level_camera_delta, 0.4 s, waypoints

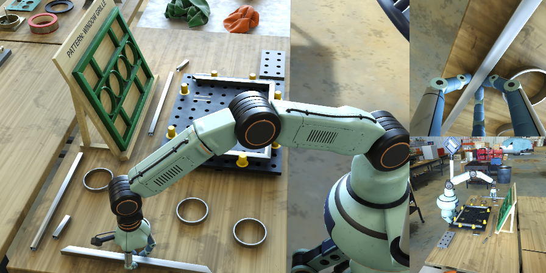R -192 1083 726, 0 100 0, 18 0 98, 17, tips 0 -21 146, 11 9 144, -11 9 143. Base. Camera 1098, 0 67 75, 100 1 0

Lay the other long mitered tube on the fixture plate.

R500486500500500500501t500534478i471480474m524478480 B500500500
